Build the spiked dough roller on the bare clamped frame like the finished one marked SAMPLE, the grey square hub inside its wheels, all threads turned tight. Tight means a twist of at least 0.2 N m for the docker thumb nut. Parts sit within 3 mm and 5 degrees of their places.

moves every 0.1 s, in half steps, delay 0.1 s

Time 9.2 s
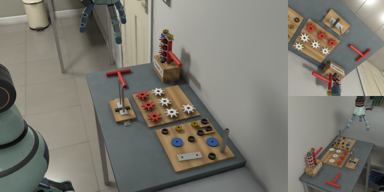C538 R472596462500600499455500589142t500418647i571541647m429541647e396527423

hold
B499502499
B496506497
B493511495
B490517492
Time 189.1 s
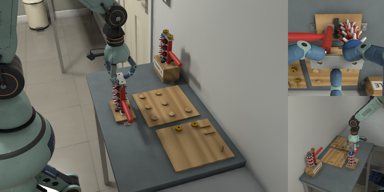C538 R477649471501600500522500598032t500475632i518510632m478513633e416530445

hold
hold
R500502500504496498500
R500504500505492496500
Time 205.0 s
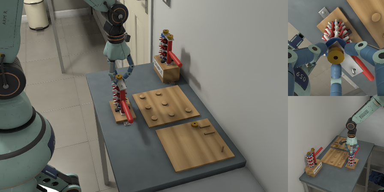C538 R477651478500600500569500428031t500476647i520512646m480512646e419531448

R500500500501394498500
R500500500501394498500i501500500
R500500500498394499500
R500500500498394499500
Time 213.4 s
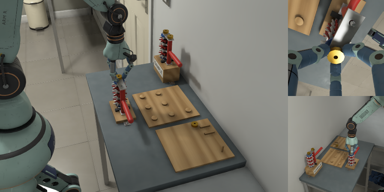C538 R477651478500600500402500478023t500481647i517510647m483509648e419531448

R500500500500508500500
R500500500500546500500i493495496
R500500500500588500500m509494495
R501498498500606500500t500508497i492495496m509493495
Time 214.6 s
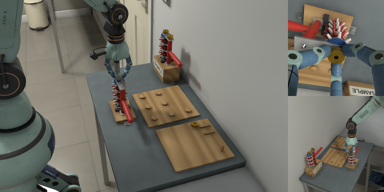C538 R477651478500600500508500600020t500483646i516509646m485509646e419531448

R500498500502610501500
R500498500502608501500
R500498500500610500500
R500498500500608500500m510490494
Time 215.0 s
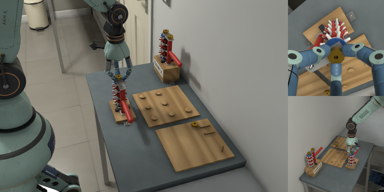C538 R477651478500600500578500562020t500482646i516509646m485509646e419531448

R500498500502610501500
R500498500502608501500
R500498500500610500500
R500498500500610500500
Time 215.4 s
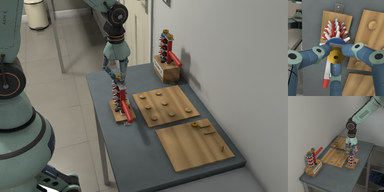C538 R477651478500600500599500485020t500482646i516509646m484509646e419531448

R500498500502608501500
R500498500502608501500
R500498500500608500500
R500498500500608500500
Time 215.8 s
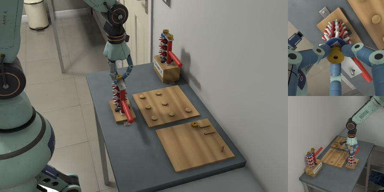C538 R477651478500600500557500418020t500482646i516509646m484509646e419531448

R500498500500610500500
R500498500502610501500
R500498500502608501500t500508497i493494496m507492496
R500498500500608500500t500503499i498498499m503497499
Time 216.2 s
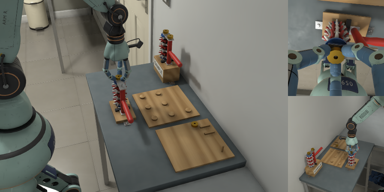C538 R477651478500600501478501402020t500482647i516509646m484509647e419531448

R500498500500594500500t500499500i501501500m499501500
R500498500500518500500t500497500i503502500m498502500
R500498500500436500500t500496500i504502500m496502500
R500500500498398499500
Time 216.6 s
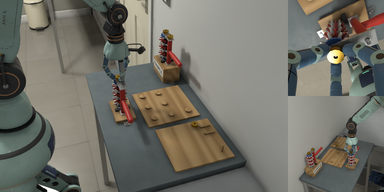C538 R477651478500600500446500416025t500480647i518510646m482510647e419531448

R500500500498392499500t500497499i501501500
R500500500500392500500i501501500m499501499
R500500500500392500500t500499500
R500500500500392500500
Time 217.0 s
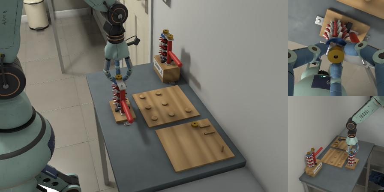C538 R477651478500600500524500403031t500476646i520512646m480512647e419531448

R500500500500392500500
R500500500500392500500
R500500500498392499500
R500500500499390497500
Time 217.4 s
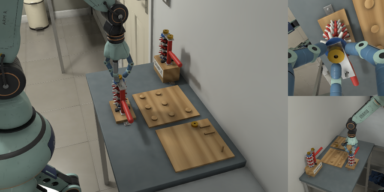C538 R477651478500600500587500451032t500476647i521512646m479512646e419531448

R500500500500392500500
R501500498500392500500
R502500501500392500500
R500500500500392500500
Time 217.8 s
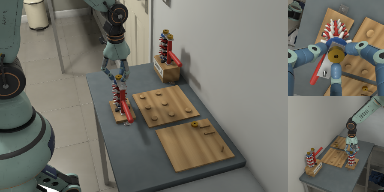C538 R477651478500600500595500530032t500476647i521512646m479512646e419531448

R500500500498390499500
R500500500498392499500
R500500500500392500500
R500500500500390500500
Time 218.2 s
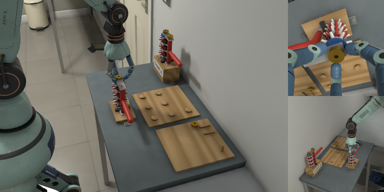C538 R477651478500600500544500590032t500476647i521512646m479512646e419531448

R500500500500390500500
R500500500500392500500
R500500500499390497500
R500500500499392497500
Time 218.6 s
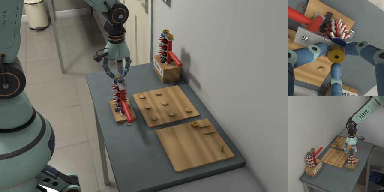C538 R477651478499600500464500593032t500476647i521512646m479512646e419531448

R500500500500390500500
R500500500500392500500
R500500500500392500500t500505500i496498500m503498500
R500500500498392499500
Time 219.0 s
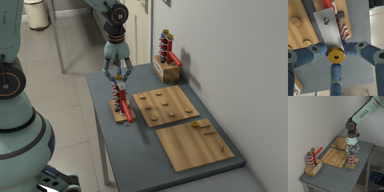C538 R477651478500600500407499537032t500476647i521512646m480512646e419531448

R500500500499400497500t500505500m503498500
R500500500501436498500t500505500i496498500m504498500
R500500500500478500500t500505500i496498500m504498500
Rt500501499i500499500m501500500
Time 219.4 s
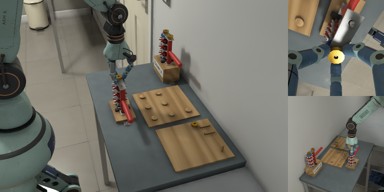C538 R477651478500600500402500480023t500482647i516510647m483510647e419531448

Rt500505497i496496497m505497497
R500502500500508500500t500508496i491493495m510494495
R500500500500546500500t500510495i488492493m512493493
R500500500502586501500m511493494
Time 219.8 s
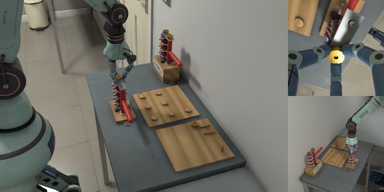C538 R477651478500600500401500486021t500483646i516509646m484510646e419531448

R500500500502604501500i489494494
R500498500500608500500
R500498500500608500500
R500498500502608501500
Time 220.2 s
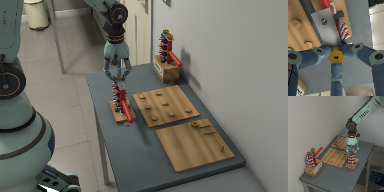C538 R477651478500600500419500559020t500483646i516509646m485510646e419531448

R500498500501610503500
R500500500499608502500m509491495
R500500500500608500500
R500498500500608500500
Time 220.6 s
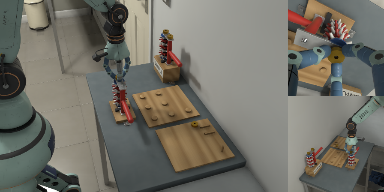C538 R477651478500600500488500599020t500483646i516509646m485510646e419531448

R500498500502608501500
R502498501502608501500
R501498498500610500500
R501498498500610500500
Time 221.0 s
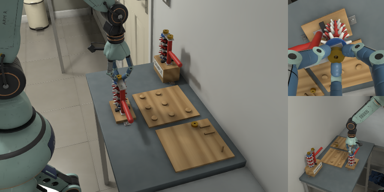C538 R477651478500600500564500577020t500483646i516509646m485509646e419531448

R500498500502608501500
R500498500502608501500
R501498498500608500500
R500498500500608500500
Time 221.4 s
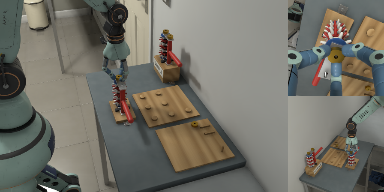C538 R477651478500600500600500506020t500483646i516509646m485509646e419531448

R500498500502610501500
R501498498502608501500
R500498500500608500500
R500498500500608500500
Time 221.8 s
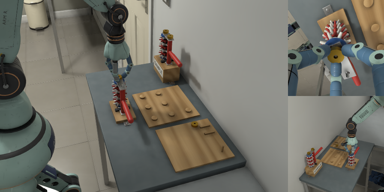C538 R477651478500600500573500431020t500482646i516509646m485509646e419531448

R500498500500608500500
R500498500502610501500
R500498500502608501500i489495495m508491495
R500498500500610500500t500508497i492496496m506493496
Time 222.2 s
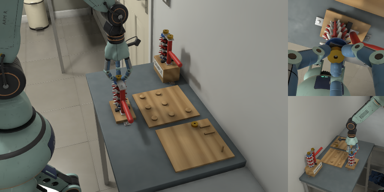C538 R477651478500600501499501400020t500482646i516509646m484509646e419531448

R500498500500608500500t500503499i497499499m502498499
R500498500500594500500t500499500i501500500m500501500
R500498500500518500500t500497500i503501500m498502500
R500500500500436500500t500496500i504502500m497501500
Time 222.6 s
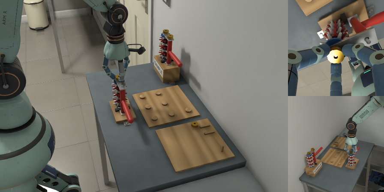C538 R477651478500600500436500423023t500481647i517510646m483511646e419531448

R500500500500400500500
R500500500498390499500t500498500i501501500
R500500500498390499500t500498500i501500500m499501500
R500500500500390500500m499501500
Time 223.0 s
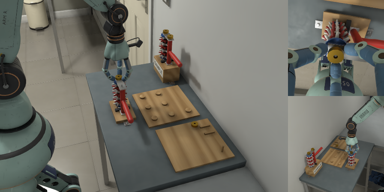C538 R477651478500600500505500400029t500477647i520512646m480511646e419531448

R500500500500392500500
R500500500500392500500
R500500500500392500500i501501501
R500500500500390500500
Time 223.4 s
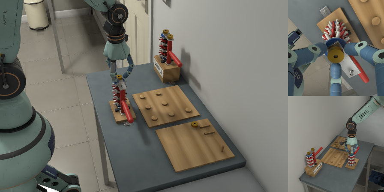C538 R477651478500600500576500435031t500476647i520511646m480512646e419531448

R500500500500392500500
R500500500501392498500
R500500500501392498500
R500500500498390499500
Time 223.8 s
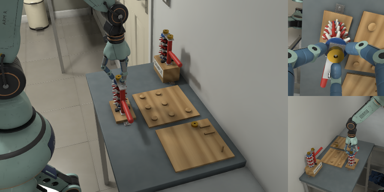C538 R477651478500600501599500510032t500476647i521512647m480512646e419531448

R500500500498392499500
R500500500500392500500
R500500500500390500500
R500500500498390499500
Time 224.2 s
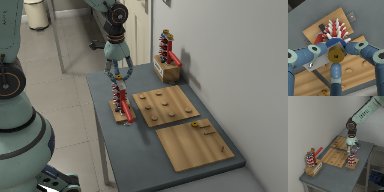C538 R477651478500600500560500580032t500476647i521512647m480512646e419531448

R500500500498392499500
R500500500500392500500
R500500500500392500500
R500500500501392498500
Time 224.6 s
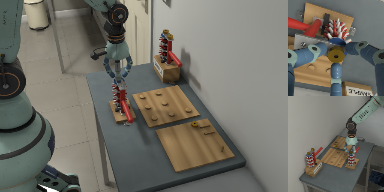C538 R477651478499600500483500599032t500476647i521512647m480512646e419531448

R500500500501392498500
R500500500498390499500
R500500500498392499500
R500500500500392500500t500505500i495497500m504498500
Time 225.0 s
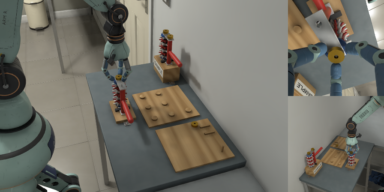C538 R477651478500600500416500554032t500476647i521512647m480512646e419531448

R500500500501392498500
R500500500501400498500t500505500i495497500m504498500
R500500500498436499500t500505500i495497500m504497500
Rt500503500i499499499m500499500
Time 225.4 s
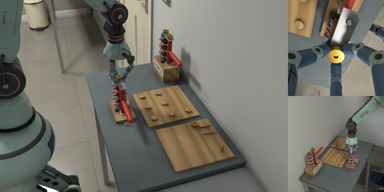C538 R477651478500600500401500483023t500481647i517510647m483510647e419531448

R500500500500496500500t500504498i495496497m505497498
Rt500507496i490493494m510495495
Rt500510495i487491493m513493493
R500500500500508500500
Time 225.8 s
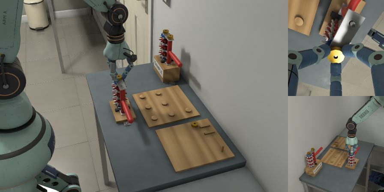C538 R477651478500600500402500478021t500482647i515510647m484509646e419531448

R500500500500546500500m512494494
R500498500500586500500
R500498500502606501500
R500500500502608501500
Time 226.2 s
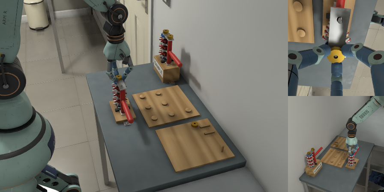C538 R477651478500600500402500521020t500482646i515509647m485510646e419531448

R500500500500610500500
R500498500499608502500m510492494
R500498500502610501500
R501500498502608501500
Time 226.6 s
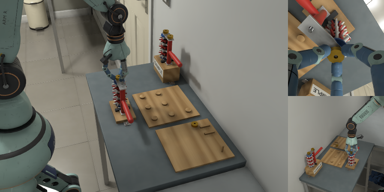C538 R477651478500600500449500586020t500482646i516509647m485510646e419531448

R501498498500608500500
R500498500499610502500
R500498500502610501500m509491494
R501498498502608501500
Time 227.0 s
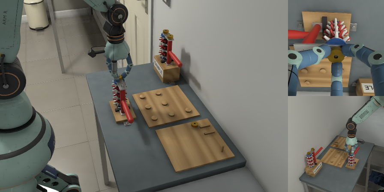C538 R477651479500600500528500596020t500483646i516509647m485510646e419531448

R501498498500608500500
R500498500500610500500
R500498500502608501500
R501498498502608501500
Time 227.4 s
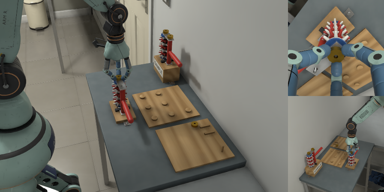C538 R477651479500600500589500545020t500482646i516509647m485510646e419531448

R500498500500610500500
R500498500500608500500i486494493m508491495
R500498500502610501500
R500498500502610501500
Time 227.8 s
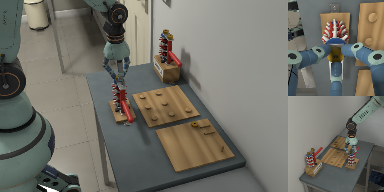C538 R477651478500600500594500465020t500482647i516509647m485510646e419531448

R500498500500608500500
R500498500499608502500t500507497i491496496m505493497
R500498500500608500500
R500498500500610500500m504492497
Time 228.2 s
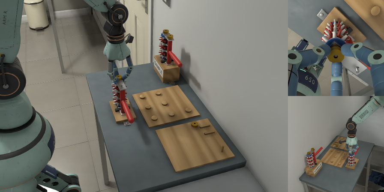C538 R477651478500600500540500408020t500482647i516508647m485510646e419531448

R500498500502610501500t500508496i489497495m505490496
R501500498502612501500t500507497i490498496m505493497
R499500497500610500500t500502499i496501499m503500499
R498500499499594502500t500498501i501503501m500502500
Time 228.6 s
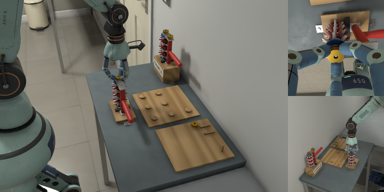C538 R477651478500600501459500409020t500482646i517504646m484511646e419531448

R498500499500520500500t500496500i502505500m497501500
R500500500500438500500t500496500i504504500m495501500
R500500500498398499500
R502500501498390499500t500498500i503503500m498500500
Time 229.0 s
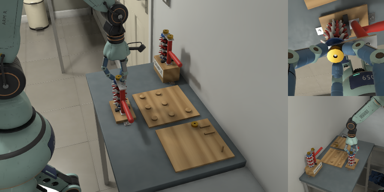C538 R477651478500600500463500407029t500477647i520509647m482513646e419531448

R500500500500392500500i501502500m499499500
R500500500500392500500m499499500
R500500500500392500500
R500500500500390500500
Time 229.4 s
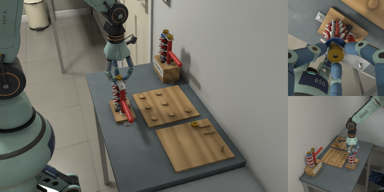C538 R477651478500600500543500410032t500476647i521511647m480512646e419531448

R500500500501392498500i500501500
R500500500501390498500
R500500500500390500500
R500500500498392499500
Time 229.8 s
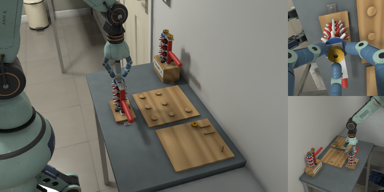C538 R477651478500600500595500470032t500476647i521512647m480512646e419531448

R500500500498392499500
R500500500500392500500
R500500500500392500500
R500500500500392500500
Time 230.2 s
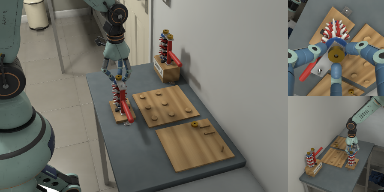C538 R477651478500600500587500549032t500476647i521512647m480512646e419531448

R500500500498392499500
R500500500498392499500
R500500500500392500500
R500500500500392500500
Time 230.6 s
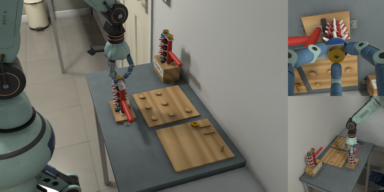C538 R477651478500600500524500597032t500476647i521512647m480512646e419531448

R500500500500392500500
R500500500501390498500
R500500500499390497500
R500500500498390499500
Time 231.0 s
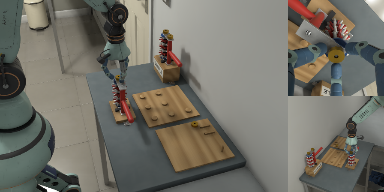C538 R477651478500600501445499584032t500476647i521512647m480512646e419531448

R500500500500392500500
R502500501500392500500t500505500i495497500m504497500
R500500500499392497500
R500500500499398497500t500505500i495497500m504497500
